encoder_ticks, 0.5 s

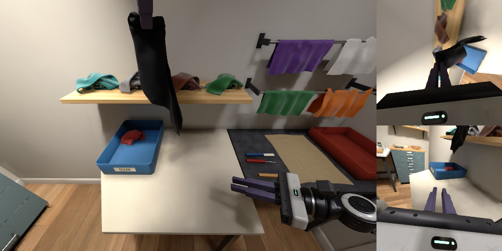R joints -32 74 1 128 139 -26 92, 366 -158 168, 41 86 -31, 90 -43 0, 17. L joints 144 14 -94 81 -89 102 -11, 510 90 594, 72 25 -65, -62 -21 -76, 6. Torso joints 395. Base. Head 0 38. Camera 156 -1 577, 79 0 -61, 0 -100 0
1683,2895,2063,3504,3628,1753,3100,17,3687,2202,980,2971,1030,3208,1923,6,395,0,0,2048,2047,2478

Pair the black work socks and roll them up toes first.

1681,2896,2065,3505,3629,1754,3101,17,3690,2200,978,2965,1029,3208,1921,4,394,0,0,2048,2046,2478
